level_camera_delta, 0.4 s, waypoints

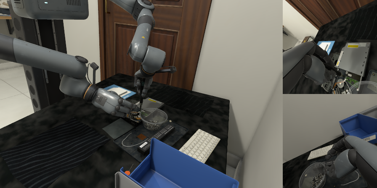R -17 323 556, 72 50 48, 56 -1 -83, 8, tips 16 29 123, 25 64 125, 6 44 75, -13 40 67. L 31 341 716, -7 100 1, 27 3 -96, 8, tips 16 -34 123, 24 -57 124, 6 -59 124, -14 -43 56. Base. Camera 960, 3 44 90, 100 -7 0

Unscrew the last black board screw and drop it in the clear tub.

R500500500500500500500t500500501i500499500m500500500r500500500 L500501500500500500492t506464482i498519491m500520488r500500500 B500500500
